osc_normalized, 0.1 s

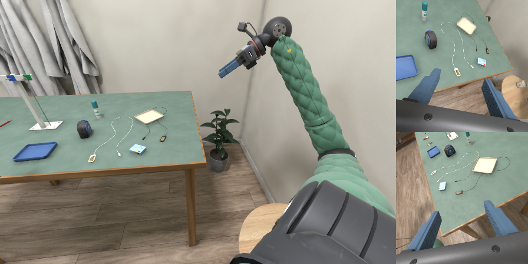R 540 -572 284, 56 55 -62, 62 -77 -12, 72. L 760 66 274, 18 -77 -62, -89 -40 24, 70. Camera 124 -64 457, 61 -56 -56, -68 -73 0

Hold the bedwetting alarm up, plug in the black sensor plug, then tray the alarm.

[0.027, 0.035, -0.029, -0.030, 0.000, 0.042, 0.41, -0.007, -0.043, -0.034, -0.014, -0.015, -0.056, -0.20]
